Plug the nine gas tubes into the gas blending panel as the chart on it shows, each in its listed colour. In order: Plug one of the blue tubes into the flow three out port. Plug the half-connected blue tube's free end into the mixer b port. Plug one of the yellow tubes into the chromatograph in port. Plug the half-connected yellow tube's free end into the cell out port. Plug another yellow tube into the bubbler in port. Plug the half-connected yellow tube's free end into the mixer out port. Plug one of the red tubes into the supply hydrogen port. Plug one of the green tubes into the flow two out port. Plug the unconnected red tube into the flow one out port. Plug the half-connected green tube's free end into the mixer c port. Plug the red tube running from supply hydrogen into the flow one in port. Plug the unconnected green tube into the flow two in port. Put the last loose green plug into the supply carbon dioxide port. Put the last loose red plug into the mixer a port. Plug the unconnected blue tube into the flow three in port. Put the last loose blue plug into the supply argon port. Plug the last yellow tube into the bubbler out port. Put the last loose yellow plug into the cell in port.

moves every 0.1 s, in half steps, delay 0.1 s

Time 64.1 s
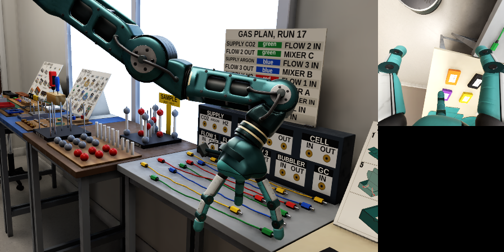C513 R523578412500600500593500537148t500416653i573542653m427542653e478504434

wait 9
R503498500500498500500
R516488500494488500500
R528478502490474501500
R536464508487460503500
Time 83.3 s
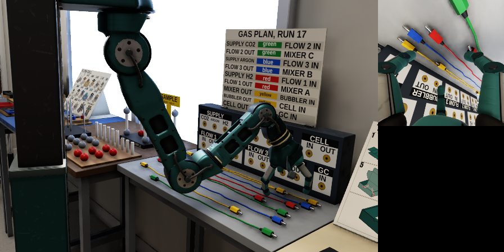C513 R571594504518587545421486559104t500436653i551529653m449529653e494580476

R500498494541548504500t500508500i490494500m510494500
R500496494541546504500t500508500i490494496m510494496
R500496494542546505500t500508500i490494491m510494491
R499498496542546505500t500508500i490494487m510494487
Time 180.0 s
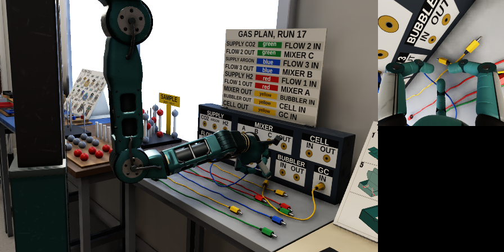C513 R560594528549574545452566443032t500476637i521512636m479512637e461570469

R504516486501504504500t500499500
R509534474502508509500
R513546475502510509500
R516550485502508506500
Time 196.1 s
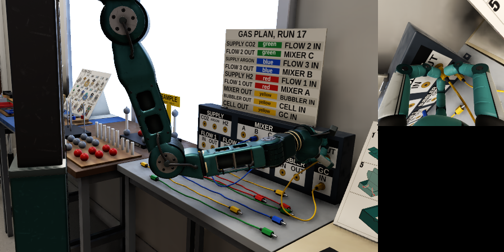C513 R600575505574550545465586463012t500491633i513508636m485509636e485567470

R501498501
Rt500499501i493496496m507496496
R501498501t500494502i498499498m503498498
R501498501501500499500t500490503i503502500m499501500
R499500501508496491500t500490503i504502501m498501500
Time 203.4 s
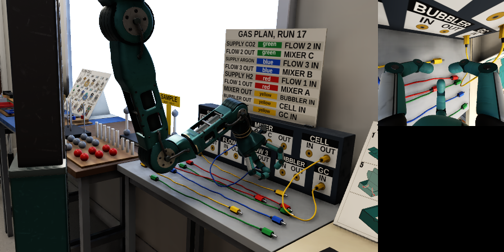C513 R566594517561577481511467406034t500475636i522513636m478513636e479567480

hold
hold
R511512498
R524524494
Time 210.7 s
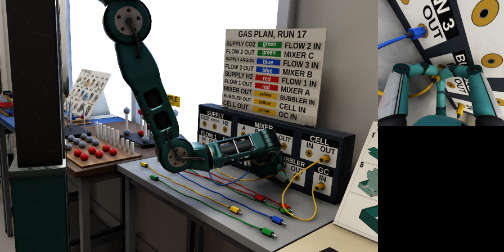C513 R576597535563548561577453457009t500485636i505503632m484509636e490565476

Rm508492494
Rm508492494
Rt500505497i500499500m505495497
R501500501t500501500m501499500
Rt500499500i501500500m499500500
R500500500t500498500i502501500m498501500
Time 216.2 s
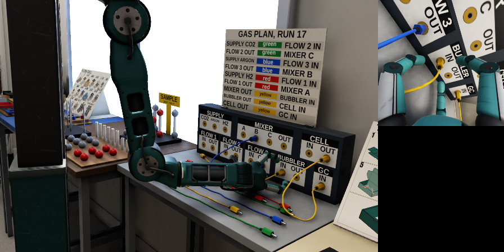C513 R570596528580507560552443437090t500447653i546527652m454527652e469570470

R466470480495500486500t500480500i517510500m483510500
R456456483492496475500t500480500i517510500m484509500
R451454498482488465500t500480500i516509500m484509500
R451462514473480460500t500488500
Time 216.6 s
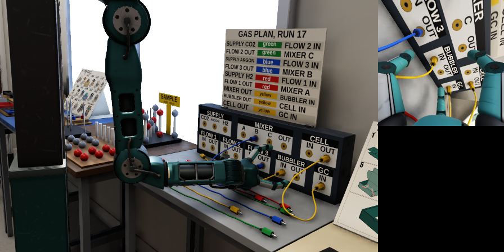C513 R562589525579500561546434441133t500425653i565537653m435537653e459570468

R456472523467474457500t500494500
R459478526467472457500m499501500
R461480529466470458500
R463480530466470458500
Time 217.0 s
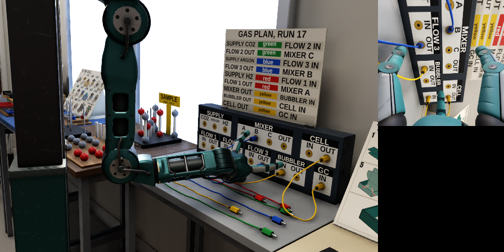C513 R552583531565494576529410468148t500416653i573542653m427542653e455570468

R463482530469470458500
R463486533469468458500
R464488535467468460500
R467488535468468461500
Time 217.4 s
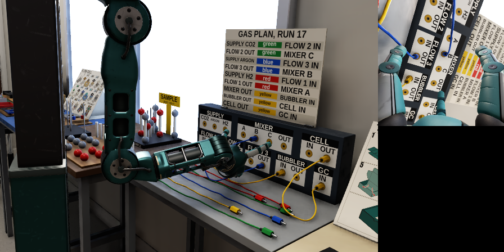C513 R543580538543498590503400496148t500416653i573542653m427542653e456570467

R468490536471466461500
R468492539471464461500
R468494539470464460500
R468496539470464460500
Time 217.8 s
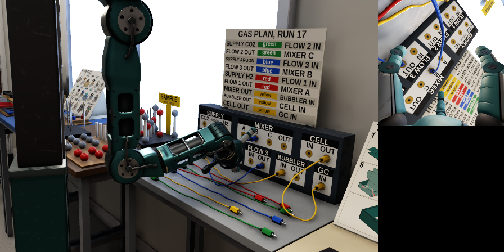C513 R535578547520511597472405516148t500416653i573542653m427542653e460570469

R469498541471464461500
R471498542473464463500
R469496543473462463500
R468496542471462461500
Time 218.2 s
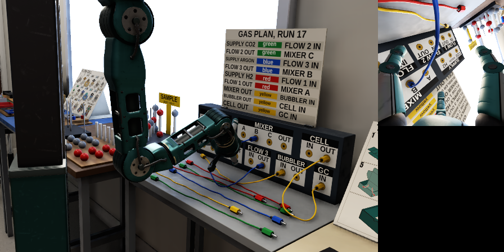C513 R528578556499529596441423523148t500416653i573542653m427542653e466570473

R466496543473462460500
R466498543474462462500
R465500545473462463500
R463500546471462464500
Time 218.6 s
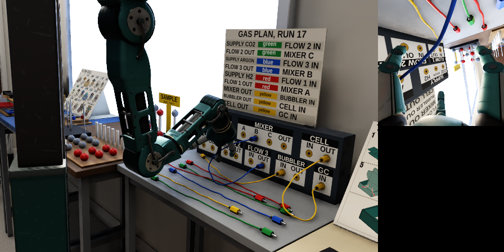C513 R520578565484551584416448516148t500416653i573542653m427542653e472569480

R462502544471460464500
R461504543471460464500
R458506543470460466500
R456508541468462467500
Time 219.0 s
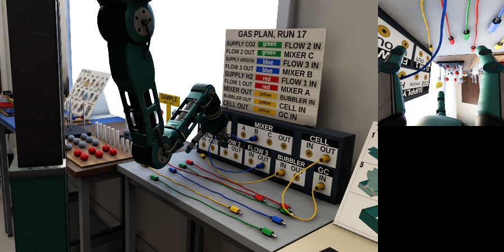C513 R512580574479574564403475497148t500416653i573542653m427542653e475566491

R455510540465462470500
R455512540464462471500t500500499
R453516544461462474500
R453518550457464479500t500502500
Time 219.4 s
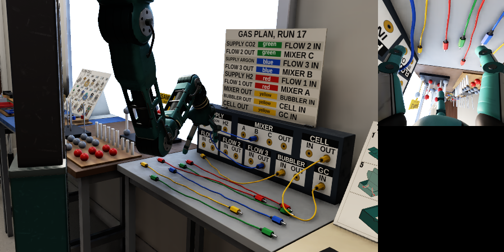C513 R503583581484592536404493474148t500413651i573542653m427542653e474561505

R458522558457468487500t500505502
R465524563456474496500t500507503
R492522542463488501500t500502501
R513512521474498504500t500500501
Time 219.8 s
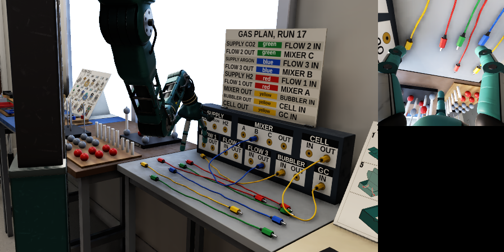C513 R496588591486599501410488458148t500417652i573542653m427542653e474549524

R517504504487502503500t500499500
Rt500499500
hold
hold
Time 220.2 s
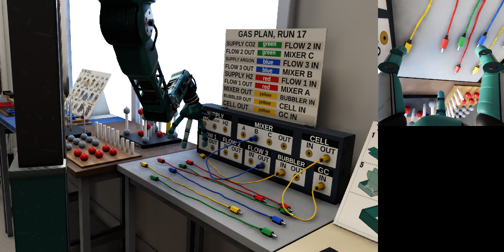C513 R499589592484598493410482460148t500416653i573542653m427542653e475545528

R499502501
hold
hold
R503500497
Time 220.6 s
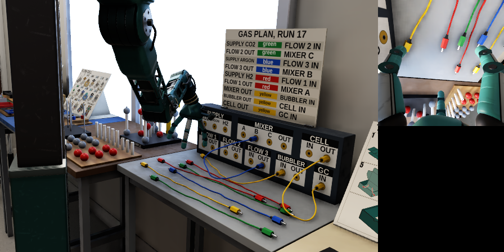C513 R498589593484598493410483460148t500416653i573542653m427542653e475545527

hold
hold
hold
hold
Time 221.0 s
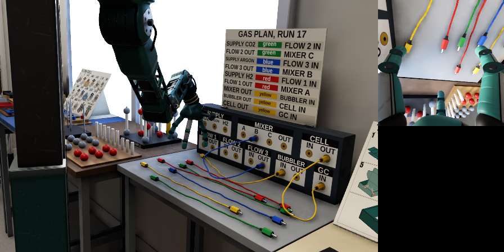C513 R499589592484598493410483460148t500416653i573542653m427542653e475545527

hold
R507512499
R514524498
R516534497
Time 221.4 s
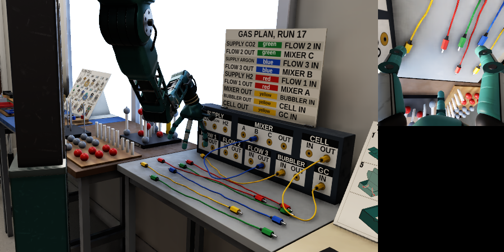C513 R500592592484598493410483460148t500416653i573542653m427542653e476545527

R514538498
R511536498
R506530498
R501522499
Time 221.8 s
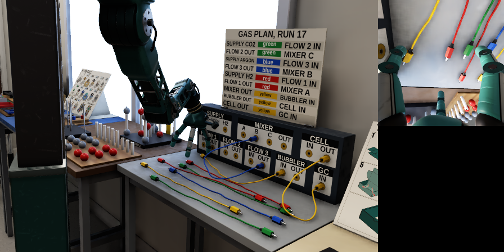C513 R502599592484598493410482460148t500416653i573542653m427542653e477546526

R500516500
R500508500
R499504499
R496500498
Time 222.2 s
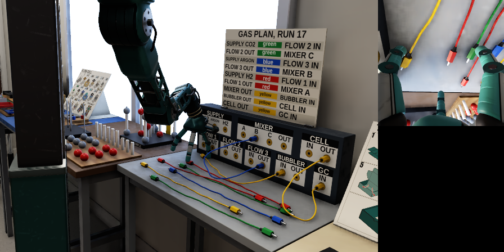C513 R502602592484598493410483460148t500416653i573542653m427542653e477547525

R493500495
R488500492
R485500489
R481498488
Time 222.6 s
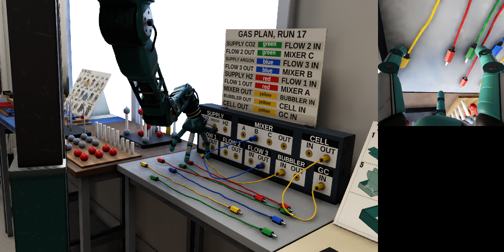C513 R500602590484598493410483460148t500416653i573542653m427542653e475548524

R481500488
R485500489
R488500492
R493500495
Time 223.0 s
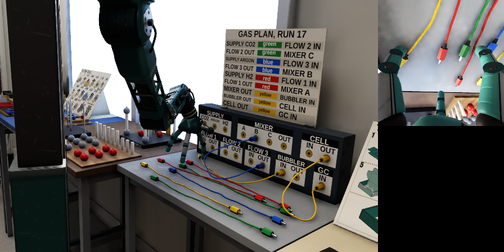C513 R497601588484599493410483460148t500416653i573542653m427542653e473551521

hold
hold
hold
hold
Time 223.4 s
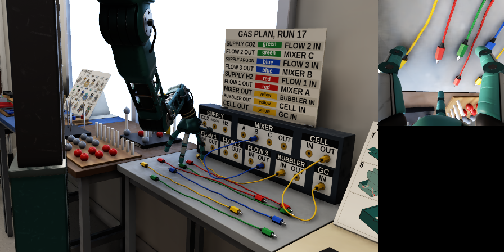C513 R496602588484598493410483460148t500416653i573542653m427542653e473551521

R499498501
hold
hold
hold
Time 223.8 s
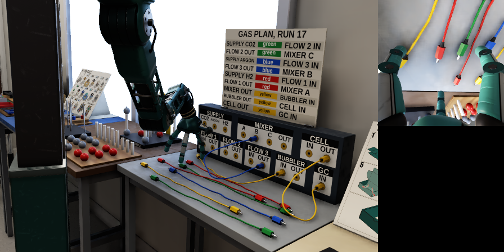C513 R496601588484598493410483460148t500416653i573542653m427542653e473551522

R497488497510500496500t500502500i499499500m502499500
R498476494523502496500t500508500i494496500m507496500
R502472493527510500500t500512500i490494500m510494500
R507474496526520509500t500511500i491495500m509495500
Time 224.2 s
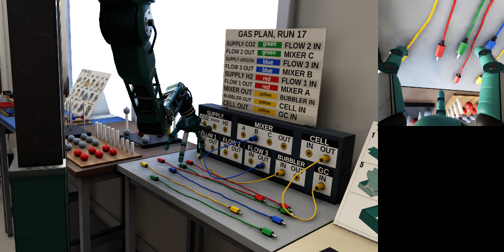C513 R496598588486599504409489460142t500421653i569540653m432539653e472556515

R510482499523530517500t500508499i491495499m509495499
R508492501520534522500t500505499i491495499m509495499
R506498500520536525500t500505500i491495500m509495500
R506500500518536527500t500506500i490494500m510494500
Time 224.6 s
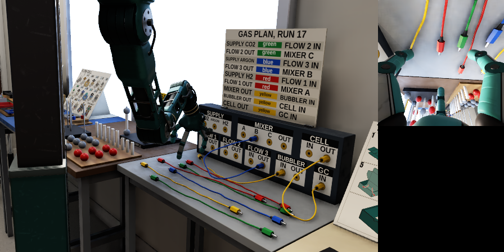C513 R497595588477594525404482479116t500432652i556533652m444533652e474559510

R504500499515536526500t500507500i489494500m511494500
R506498500514536525500t500508500i490494500m510494500
R506500500513536526500t500508500i490494500m510494500
R507500499513536526500t500509500i490494496m510494496
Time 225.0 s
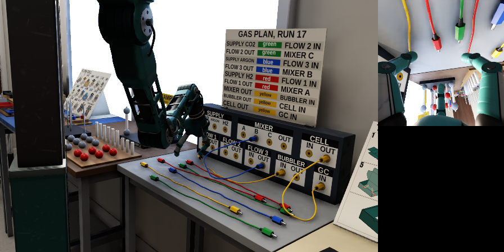C513 R498594589469585544406465502092t500440652i545526652m455526653e476560506

R506500500511536528500t500508500i490494492m510494492
R504500499511536528500t500508500i490494487m510494487
R504500499510536529500t500511498i489494488m510494488
R506500500508536527500t500512493i490494491m510494491
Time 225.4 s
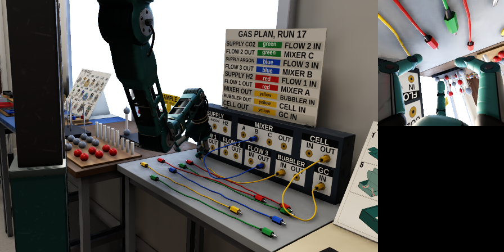C513 R499594589467573560420445523065t500450652i531518643m469518643e476562502

R504500502508536527500t500511490i491495496m509495496
R504500502507536529500t500512487i498499499m502499499
R506500500505536530500t500512491i497498500m503498500
R506500500504536529500t500510494
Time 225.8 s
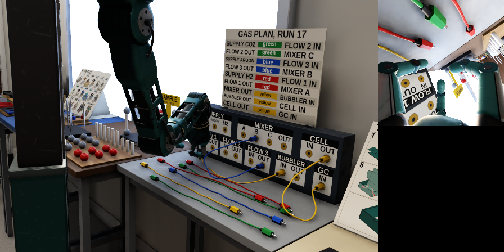C513 R500593590471563572442428539041t500466640i523513637m477513637e477563499

R504500502504536529500t500507498
R504500502502536530500t500496502i497498498m504498498
R504502502502536530500t500501499i489493493m511493493
R504500502501536528500t500502499i501500500m499500500
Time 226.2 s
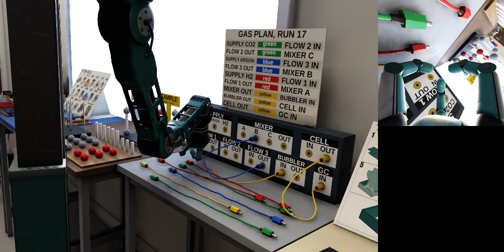C513 R502593590479555581471417549033t500472638i520512636m480512636e476564497

R504500502500536530500i503502502m497502502
R504500502498536531500
R505500503498536531500
R505500503495534531500
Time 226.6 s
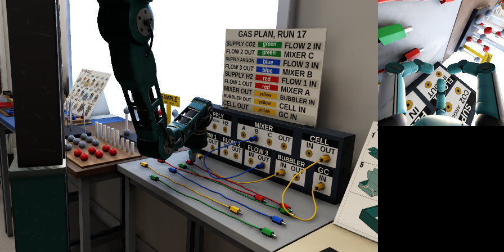C513 R503593591490552585505415552032t500475636i521512636m479512636e476564496

R505500503495534531500
R505500503494534529500
R505500503492534531500
R505500503491534532500
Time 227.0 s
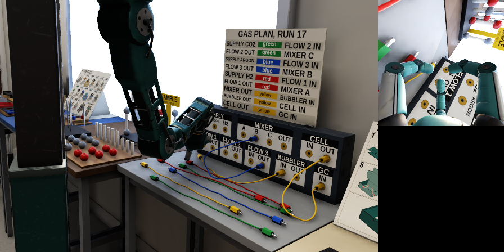C513 R504594592500554584537422550033t500475636i521512637m479512637e477564497

R505498503490534531500
R505498503490532531500
R504500504488532532500
R507500505485532532500
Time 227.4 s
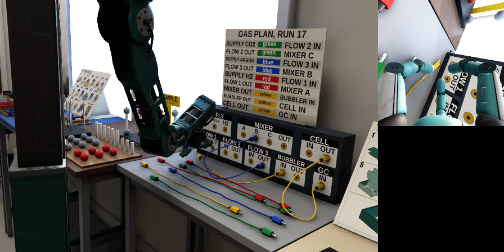C513 R506594592508561579566438542033t500475636i521512637m479512637e479562500

R507498505482532532500
R508498506482530532500
R515500508483524526500
R522500510486516518500
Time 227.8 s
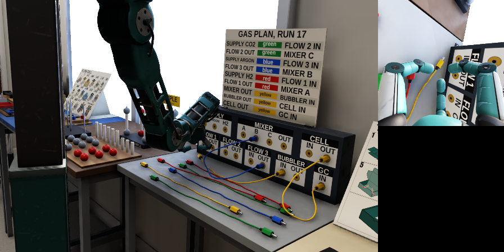C513 R507594593509573568587461530033t500475636i521512637m479512637e483558506

R515500508492508509500
hold
hold
R499498499500500500500
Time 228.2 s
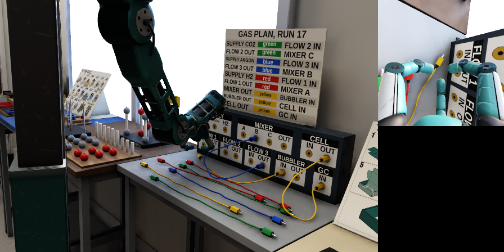C513 R510594594508577564591468527033t500475636i521512637m479512637e486556508

hold
R501502501i499500500m501500500
R508512512500498500500t500503499i497498498m504498498
R513524521500496500500t500501500i499500500m501500500
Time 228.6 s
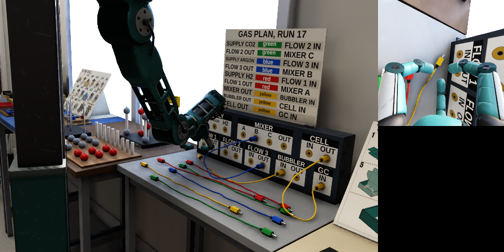C513 R510594594508577564591468528032t500475636i521512637m479512637e486556509

R515532529500492500500t500502500i497498499m503498499
R515538532500490500500t500500501i500500501m499501501
R511538528
R506534519500498500500i501501501
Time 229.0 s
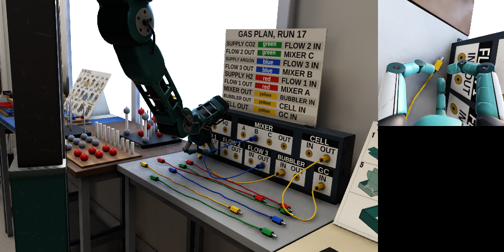C513 R513602601504577564589468533028t500477636i519511636m481511636e490550515

R502526514
R501518510
hold
R500502500
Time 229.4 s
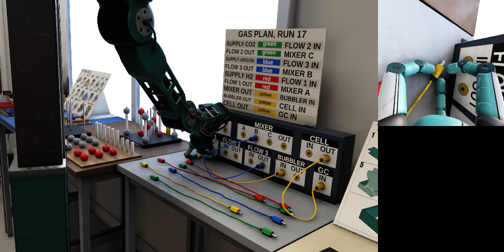C513 R514607604504576564589468533029t500477637i520511637m480511637e492548518

R500504500t500503500i497498500m502499500
Rt500505500i495497500m504497500
Rt500505500
Rt500504500i495497500m504498500
Rt500504500i495497500m504497500
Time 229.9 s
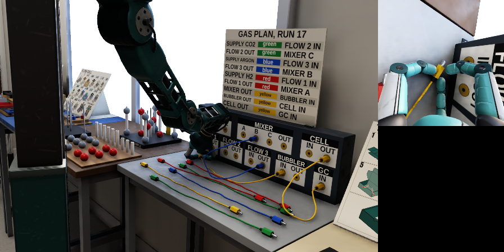C513 R514607604504577564589468533020t500482636i516509637m484509636e492547518

Rt500499500i495497500m502499500
Ri495497500m499500500
Rt500502498i498499498m503498498
Rt500505497i496498495m506496496
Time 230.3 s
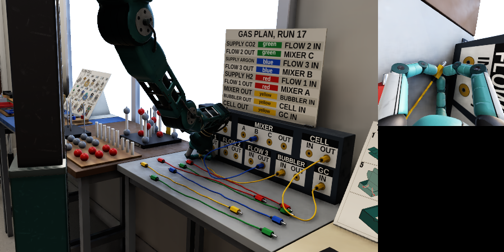C513 R514607604504577564589468533015t500482636i510506637m485509636e491548518

Rt500504498i498499497m505497497
R500498500t500505498i498499498m506497497
R500492500i498499499
R501484501t500506497i497498499m507496496
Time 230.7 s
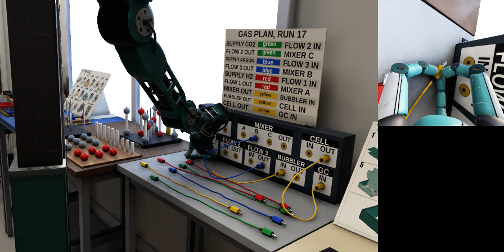C513 R514607604504577564589468533012t500483636i508505633m486508636e491548517

R501476501t500504497i499500500m505497497
R500474500i501501501
R499482499t500504497i501501501m506497496
Rt500505497i500500501m507496496
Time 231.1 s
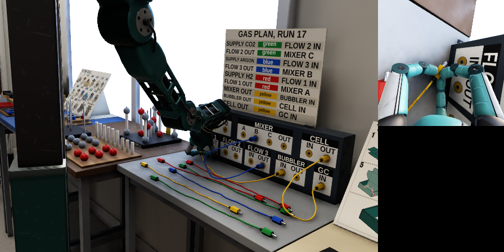C513 R514602604504577564589468533011t500483637i507504633m486508637e491548517

Ri499500500
hold
R497498500
R486482493
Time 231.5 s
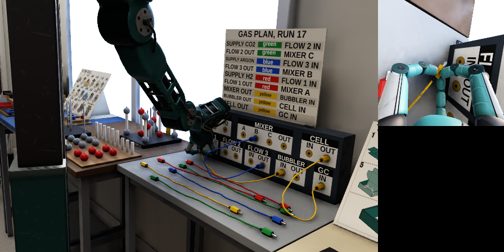C513 R514602604504577564589468533011t500483637i507504633m486508637e491548517

R470468487500502500500
R446466473501508499500
R429472462501514499500t500506496i498499499m507495495
R422478449501518499500t500507496m508495494
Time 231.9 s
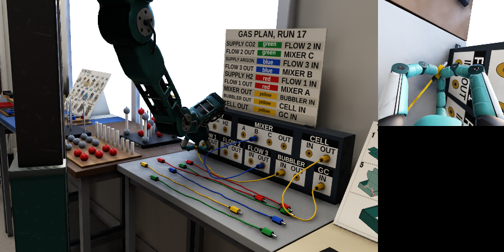C513 R505596600507576564590467529011t500483637i507504633m486508637e483557509

R427484439504518499500t500507495i497498498m509494493
R436490431504518499500
R445494426503518500500i498499499
R451496421501518499500
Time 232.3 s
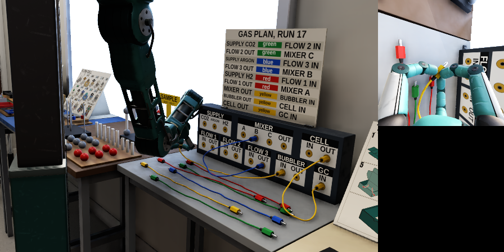C513 R490592586517575564593466516010t500484637i506503632m486508637e470566493

R454496418503518497500
R460496415503518497500
R466498413503518500500i501501502m508495494
R473500409503518500500i500500501m509494493
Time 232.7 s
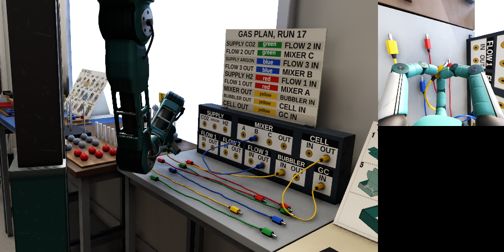C513 R481592568527573562593464502010t500484637i506503632m486508637e461570473

R480500408503518497500t500506496i502502503m507495495
R483498408503516497500m506495495
R487498413501516499500m507495495
R489500427m507495494
